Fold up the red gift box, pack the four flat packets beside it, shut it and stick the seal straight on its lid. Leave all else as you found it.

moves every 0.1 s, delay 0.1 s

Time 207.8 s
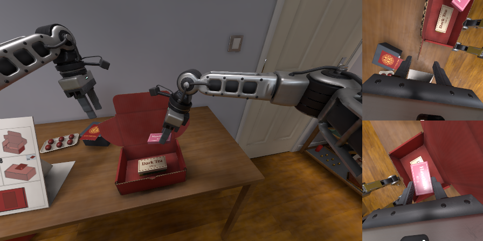C534 R481583340457590499501502600044e572531315 L426562350512599498522495403055e410525283 E486534

R485526497501486505500 L501500501
hold
R500499500
hold
hold
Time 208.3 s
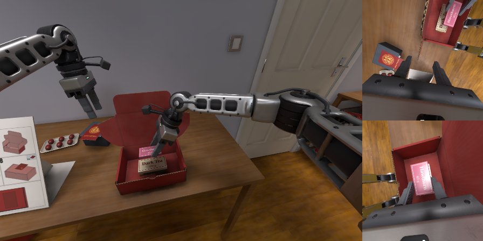C534 R473595339451587489478500598044e566541316 L426562351511599498522495403055e410525283 E486534

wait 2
R500512500
R501524500
R501530500
R501528501
R500523500
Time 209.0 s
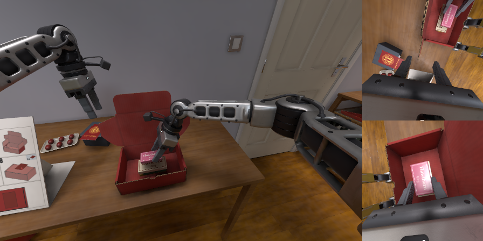C534 R473603339451587489478500598044e565545316 L426562351511599498522495403055e410525283 E486534

R500516500
R500508500
R500502500500500500515
hold
hold
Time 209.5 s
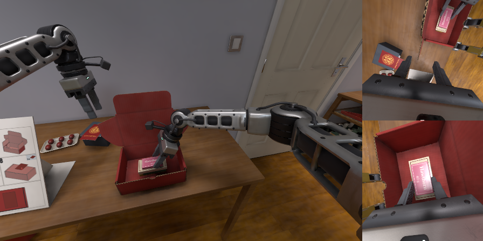C534 R473611339451587489478500598046e564548316 L426562351511599498522495403055e410525283 E486534

R500500500
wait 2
R500477500
R502455500500500500496
R514446500501500499500
R527450500502500498500e525470496 Le500499500
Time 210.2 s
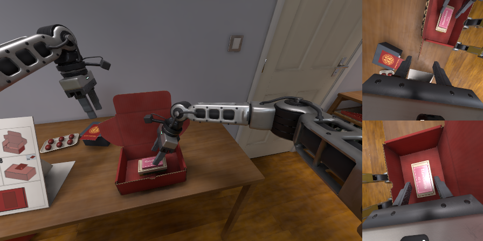C534 R473601339451587490478500598055e566544316 L426562351511599498522495403055e410525283 E486534

R532450505502500497500
R533452511502500495500
R531454519502500494500
R531456527501500492500
R530461535501500489500
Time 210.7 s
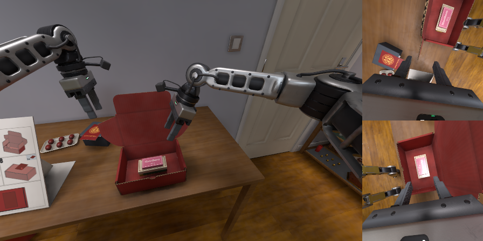C534 R489575343457590494478497598055e577529313 L426562351511599498522495403055e410524283 E486534

R527469540501499487500
R522483542500499484500
R518496542500500481500
R514502534500500482500
R508502518
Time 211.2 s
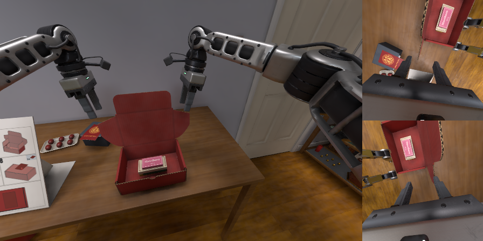C534 R503561364482598493478502597055e562520315 L426562351511599498522495403055e410524283 E486534

hold
R501501501501500499500
hold
R498507500 L501506500
R497521500500498500500 L503520499
